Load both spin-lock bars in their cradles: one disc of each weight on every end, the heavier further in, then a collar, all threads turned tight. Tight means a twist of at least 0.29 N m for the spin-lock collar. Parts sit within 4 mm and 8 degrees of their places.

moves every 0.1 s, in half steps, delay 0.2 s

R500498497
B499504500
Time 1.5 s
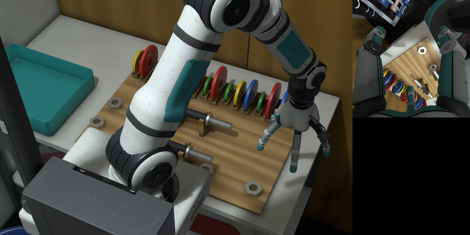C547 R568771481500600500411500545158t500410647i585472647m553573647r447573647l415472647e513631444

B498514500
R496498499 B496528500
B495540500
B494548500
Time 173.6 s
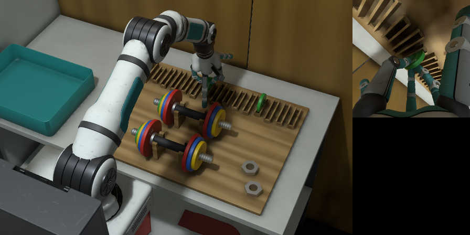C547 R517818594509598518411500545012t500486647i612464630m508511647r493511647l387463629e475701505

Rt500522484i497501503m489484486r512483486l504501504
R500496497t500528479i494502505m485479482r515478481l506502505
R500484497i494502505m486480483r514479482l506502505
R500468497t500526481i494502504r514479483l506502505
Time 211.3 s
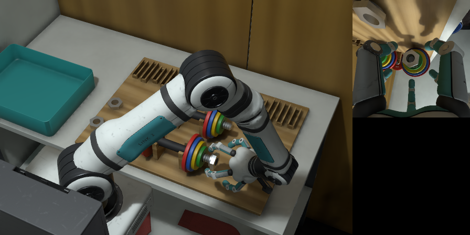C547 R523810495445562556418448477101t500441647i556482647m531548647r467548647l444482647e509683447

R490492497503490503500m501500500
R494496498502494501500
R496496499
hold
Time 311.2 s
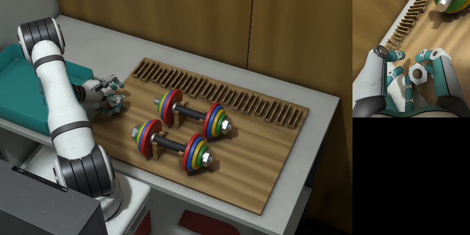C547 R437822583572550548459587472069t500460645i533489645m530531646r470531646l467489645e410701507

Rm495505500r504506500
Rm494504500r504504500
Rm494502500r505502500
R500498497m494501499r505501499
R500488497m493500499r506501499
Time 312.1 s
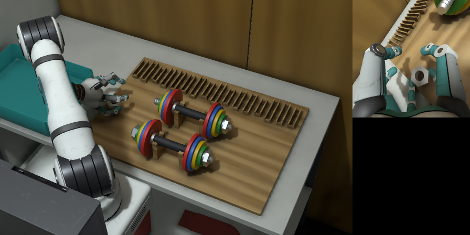C547 R437820583572550548459587471084t500455647i543486647m529543648r470543647l457486647e410700506

R519496495454478478500m492495498r509493498
R522498495446474477500m492494498r510493498
R522496495445474476500m492494499
R521496494444472477500m491494499r510494498
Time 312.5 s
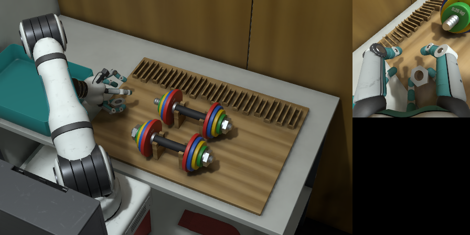C547 R440819582573554543476578443081t500455647i543486647m529540647r470540647l457486647e412698506

R523498493444470480500r511494498
R523496493443468482500
R523498493443468482500m490496498r512495498
R523498493443468485500
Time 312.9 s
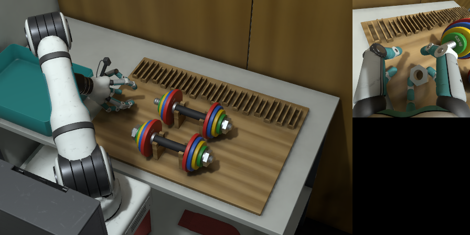C547 R445819581573559535502549413077t500455647i543486647m528537647r470537647l457486647e416697506

R523498493443466487500r512496497
R522496495443464487500r513497497
R523496493443464487500m489497498
R523496493444462490500r513498498
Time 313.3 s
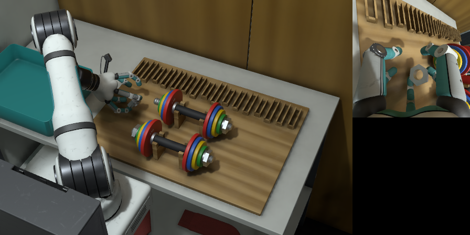C547 R450819580572564526529506405076t500455647i544486647m529536647r471536647l457486647e419695507

R523496493447462493500m488498498
R521498494453466495500r514499498
R518498494460472496500m487498498
R519500492474482497500
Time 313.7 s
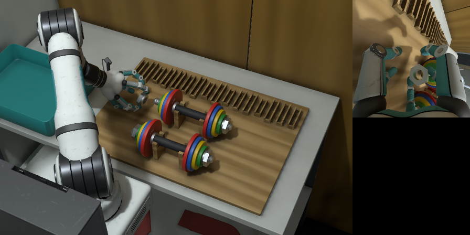C547 R455819579570569519553467422076t500455647i544486647m529536647r471535646l457486647e423694507

R519502490487490500500m486498498r515499497
R516502490r515500497
R512500492
R507498495m485498498r516500498
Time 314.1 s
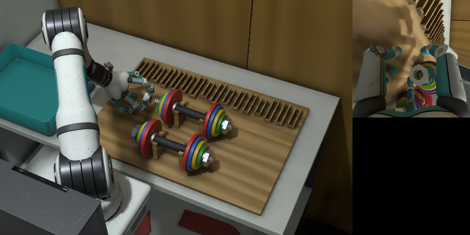C547 R459820577569571516562454436076t500455647i544486647m529536647r471536646l457486647e426694507

R503498497
Rm484499497r516499497
Rr517498497
Rm484499497
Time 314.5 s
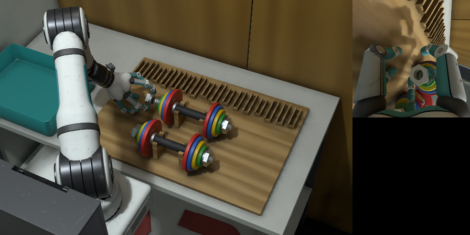C547 R460821577569571516562454436077t500455647i544486647m529536647r471538647l457486647e427693507

hold
R503496497m483499497
R507496495500502500500r518497496
R512494494
R513494493m482499496
R512496492r519497496
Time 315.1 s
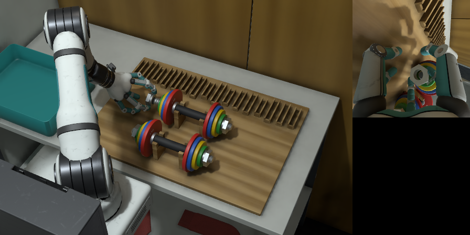C547 R460821576569571515561454436077t500455647i544486647m529537647r471538647l457486647e427693507

R509498492
R508496494501500498500
R507496495511502493500m481499496r519497496
R507496495522502489500m481500496r520498496
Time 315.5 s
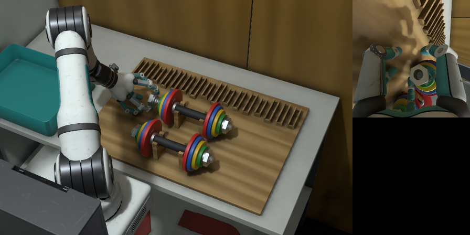C547 R463820576569571515561455435077t500455647i544486647m529537647r472537647l457486647e429693507

R504496495526500487500
R504496495527500486500m481501497r521499496
R504496495527500486500
R503496497527500486500r522499496
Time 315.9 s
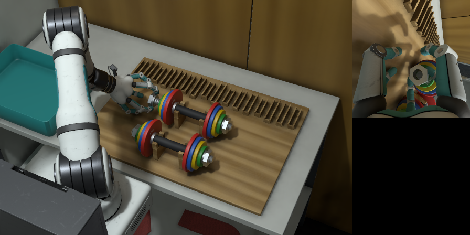C547 R463820576574563525558460429075t500455647i544486647m528536646r471536646l457486647e427693507

R503496497527500486500m480502497
R501496496526500487500r522500496
R500496497515500491500r523500496
R496498499m480502496
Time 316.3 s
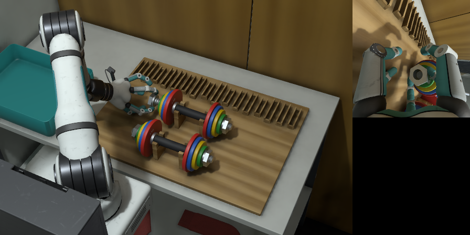C547 R463819576579549536554470422076t500455647i544486647m528536647r471536646l457486647e424697508

R492498501r524499495
R492496501m479501496
R493496499
Rr524496494
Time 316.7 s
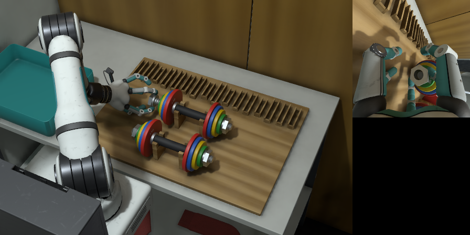C547 R463819577581546538553471420079t500455647i544486647m528539647r472539647l457486647e422699509

Rm478498495r524495494
Rm478497495r524494494
R495494496502498501500t500498500i502499500m479498495r523495494l498499500
R495492493505488507500t500494500i505498500m481501495r521498494l494498500
R495490491507478511500t500491500i508497500m483504495r519501495l491497500
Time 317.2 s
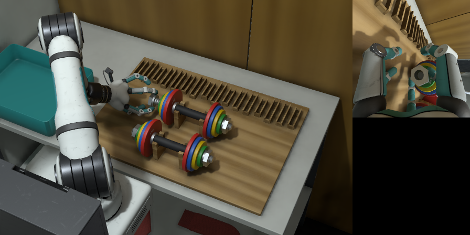C547 R462819577580546538554472421080t500455647i544486647m528540647r472540647l457486647e422699509

R494488488509472515500t500489500i510497500m486507496r516504496l490497500
R493488487509474515500i508497500m488508497r515504496l492497500
R494492488505484509500m490507497r514504497
R496494492m490507498r513504497
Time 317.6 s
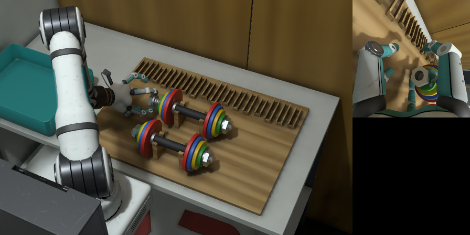C547 R461819577570549552567480429090t500445647i551484647m528544646r471544647l449483647e425693506

R497494495m491506498
R497496495i501500500m491506499r512503498
R495496496r511502498
R494494498m492504499r511502498
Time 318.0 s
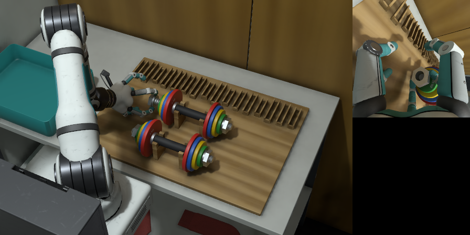C547 R460818576563551558573485434099t500441647i555482647m528549645r471548646l444482647e426690505

R485492503r510501499
R475490505m494502499
R476484504497504500500
R487476500494510498500m495497500r510496499
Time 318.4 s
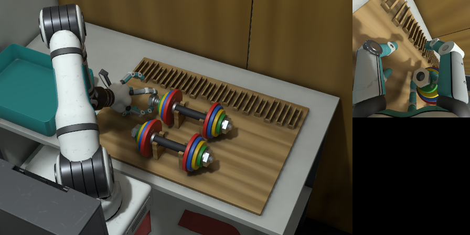C547 R458818577564551558573485433105t500441647i556482647m528554646r470553646l444482647e426690505

R499474492487524497500m496496500r510494499
R507476485478536498500m503495501r509493499
R512478482473544499500m507496501r505493500
R513478477471548497500m509497501r493498501
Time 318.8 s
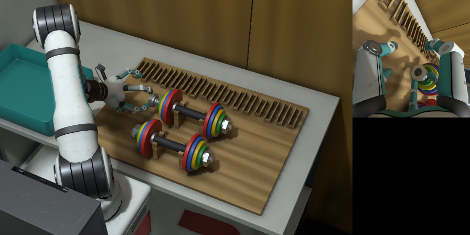C547 R456814576569553549567481428102t500441647i556482647m524553645r473553646l444482647e423689503

R514478473470550496500r489500501
R514480473471548497500m504499500r489500501
R512482476474542500500
R510484482480534499500r497500500
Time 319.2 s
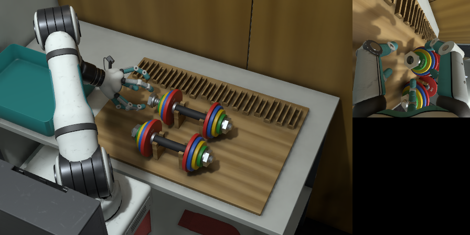C547 R459810570581558507535461415100t500441647i556482647m534548647r470548646l444482647e422691505

R507490488488522498500
R503494493493510499500
R502496494497504500500
hold
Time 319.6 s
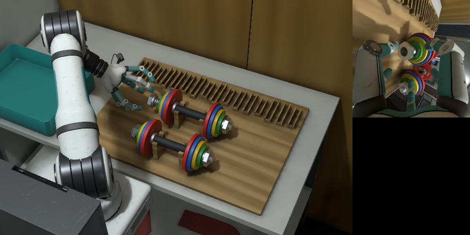C547 R461807567580557482517450415102t500441647i556482647m535548647r465547647l444482647e424697509

R503498497500502500500
hold
hold
hold
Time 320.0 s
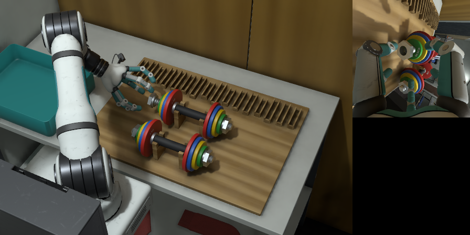C547 R461807566580557480515450415102t500441647i556482647m535548647r465548647l444482647e425697509

R500496497t500504502i499501501m499499501r501499501l501501501
Rt500523505i492504505m495493505r506494505l507505505
Rt500546502i481509508m487483508r514484508l518511508
Rt500563491i475512507m483478507r518479507l525514507
Rt500560479i476511503m484479504r517479504l524512503
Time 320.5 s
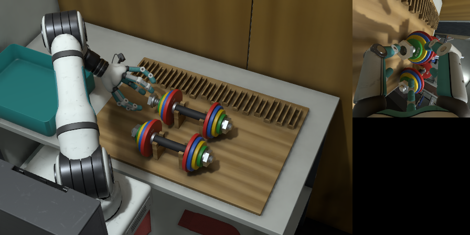C547 R461807566580557480515450415088t500455651i553484650m533545650r468545650l447484650e425697509

Rm489486501
Rt500516490r507492499l509504499
Rt500502499i495501499m496495498r504495498l505502499
Rt500494505i494500493m495492492r504494492l512502491
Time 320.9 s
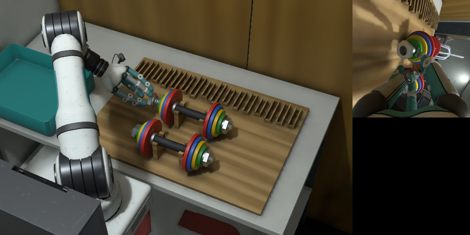C547 R461807566580557480515450415037t500522633i528495655m516524656r485524656l471497655e425697509

Rt500489508i494499477m498496476r503493476l506497476
Rt500481512i500496461m503502460r498499460l498493460
Rt500485509i506495466m505507465r495506462l491493466
Ri508496480r496509475l491495481
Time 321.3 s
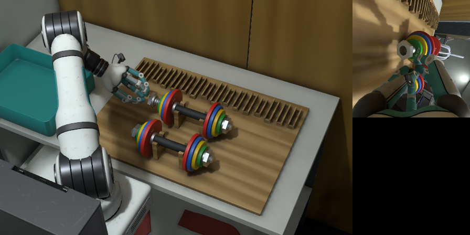C547 R461807566580557480515450415021t500519636i517497639m512513640r489514641l485498638e425697509

Rm502505493r497506491
R501498498t500495502i504499497m502503497r498503497l497499497
Ri502499496m501502497l498499497
R513496519
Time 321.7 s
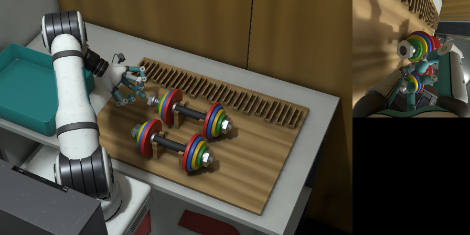C547 R461807566580557480515450415021t500504645i524492612m515521611r485521609l476492611e425697509

R537494553
R545502552l500500499
R533516514
R512518476
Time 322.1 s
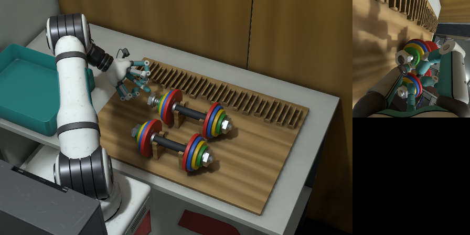C547 R466807574579557480515450415020t500500646i526491608m516522609r484522608l474491609e427701511

R493510455501498498500
R482510452
R484524456
R490538468t500495503
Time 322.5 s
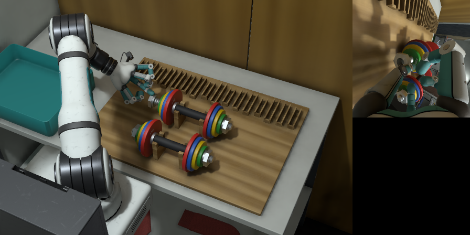C547 R467809570580557481515450415023t500504644i526491608m516522609r484522608l474491608e428701511

R494546482
R492544488t500492505
R482530488
R478490498t500491505
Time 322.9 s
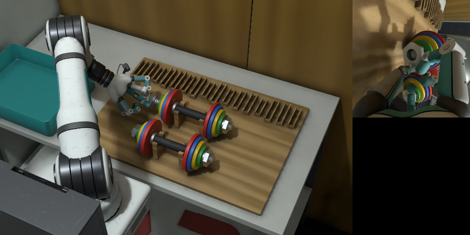C547 R464818564580557481515449415024t500506643i526491608m516522609r484522608l474491608e426702511

R485436516t500497502
R507418542t500501499
R541446567t500503498
R551484557t500503498
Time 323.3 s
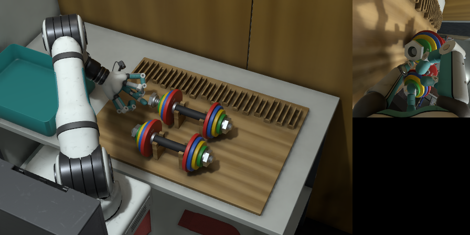C547 R461811566580557481515450415023t500497649i526491608m516522609r484522608l474491608e424702511

R537510515
R512514476
R491508454
R481508451
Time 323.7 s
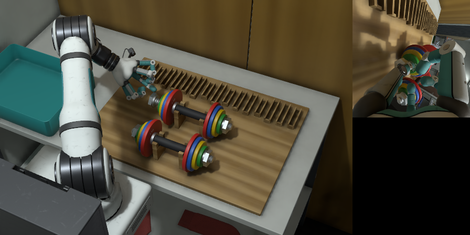C547 R469809574580557480515449415021t500500647i526491608m516522609r484522608l474491608e429704512

R481526451
R489538466t500495503
R495548481t500494503
R492544488t500492505
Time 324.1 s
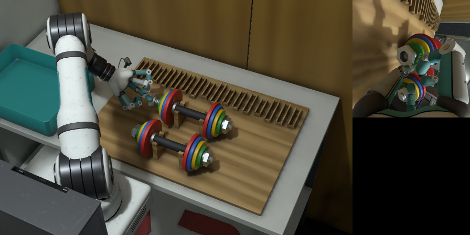C547 R466811566580557481515450415023t500504644i526491608m516522609r484522608l474491608e427700511

R482532488
R478490498t500491505
R485436516t500497501
R508420540t500502499
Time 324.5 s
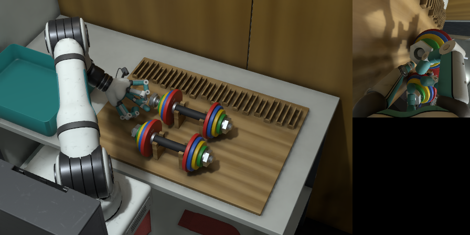C547 R463820563580557481515449415021t500500647i526491608m516522609r484522608l474491608e425705512

R541446567
R551484557t500503499
R537510515
R513516474
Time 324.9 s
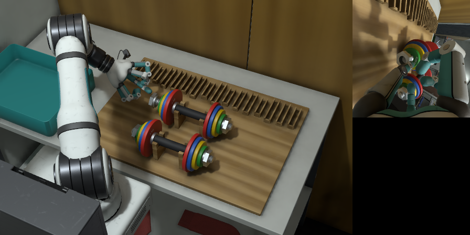C547 R467807574580557480515450415021t500499647i526491608m516522609r484522608l474491608e427701511

R491506454
R481508451t500499500
R481528451t500499500
R488540467t500498501
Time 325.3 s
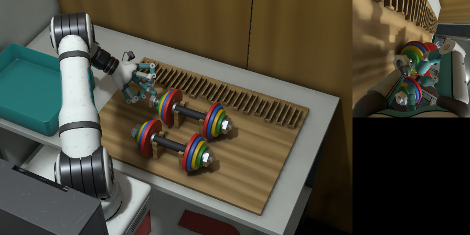C547 R468809570580557481515450415022t500503646i526491608m516522609r484522608l474491608e429701511

R495548481t500495502
R493544487
R480530486
R477490497t500492504
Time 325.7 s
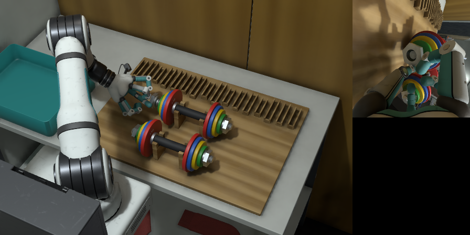C547 R466816564580557481515450415025t500507642i526491608m516522609r484522608l474491608e427702511

R485438516t500496503
R510420542t500500501
R541446567
R551484557t500502499
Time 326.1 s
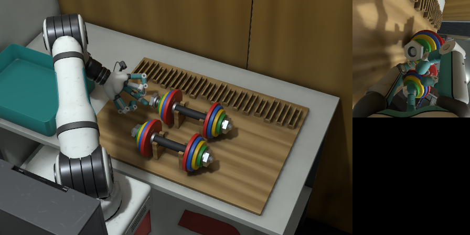C547 R462811566580557481515450415022t500498647i526491608m516522609r484522608l474491608e425701511

R537510515
R512516476
R490506456
R481508451
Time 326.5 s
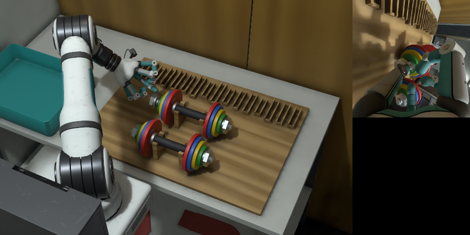C547 R471809574580557480515449415020t500500647i526491608m516522609r484522608l474491608e430703512

R481526451
R489540466t500495503
R495548481t500494503
R492544488
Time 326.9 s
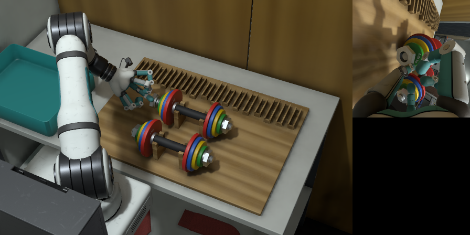C547 R467812565580557481515450415024t500505644i526491608m516522609r484522608l474491608e428699510

R482530488t500491505
R478492498t500491505
R485438516t500497502
R508420540t500501500
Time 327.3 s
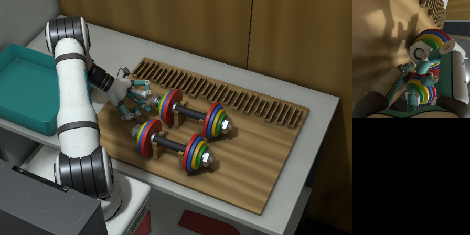C547 R464820562580557481515449415021t500499647i526491608m516522609r484522608l474491608e425704512

R539446566t500503499
R551484557
R537510515t500501499
R513514474
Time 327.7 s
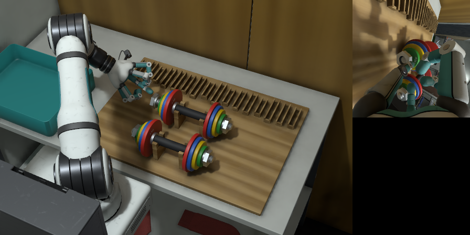C547 R468807573580557480515450415021t500499647i526491608m516522609r484522608l474491608e428701511

R491506457
R482508452
R481526451
R488540464
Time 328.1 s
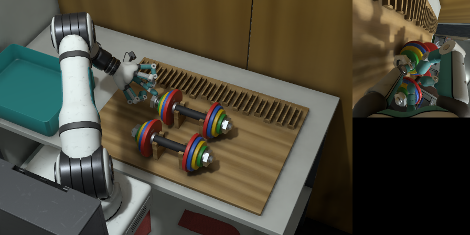C547 R469809569580557481515450415022t500503645i526491608m516522609r484522608l474491608e429700511

R495550481t500495503
R492544488
R482530488t500492505
R475500493t500491505
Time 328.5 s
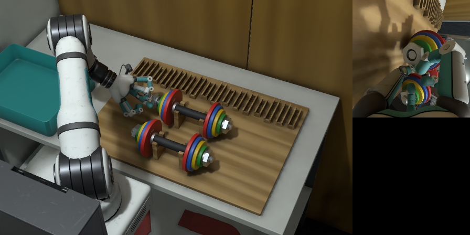C547 R467816563580557481515449415025t500507642i526491608m516522609r484522608l474491608e427702511

R476464498t500496502
R488442508t500501500
R507438516t500503499
R517454514
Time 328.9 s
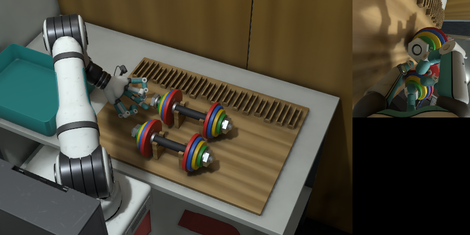C547 R462815563580557481515450415022t500497648i526491608m516522609r484522608l474491608e424702511

R516478503t500501499
R511494496
R507498495
hold
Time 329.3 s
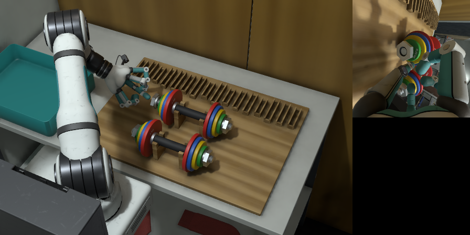C547 R464807565580557481515450415021t500500647i526491608m516522609r484522608l474491608e426696509

hold
R522496536
R540496568502500501500
R537508543
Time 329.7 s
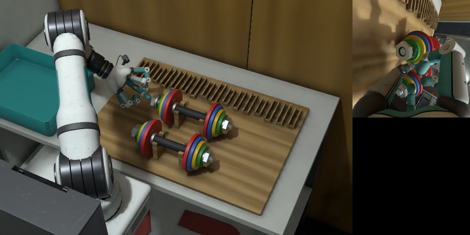C547 R465807565580557481515450415020t500500646i526491608m516522609r484522608l474491608e427696509

R521518494
R500512462
R487504453
R479518450499500502500
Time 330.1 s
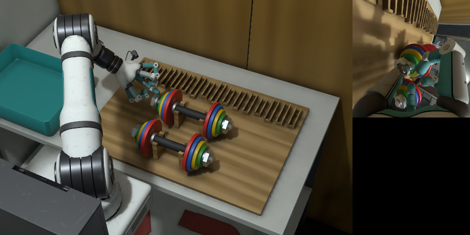C547 R472810572580557481515450415021t500500646i526491608m516522609r484522608l474491608e430702512

R483532458
R493544474t500495503
R496548486t500494504
R488538490t500492505
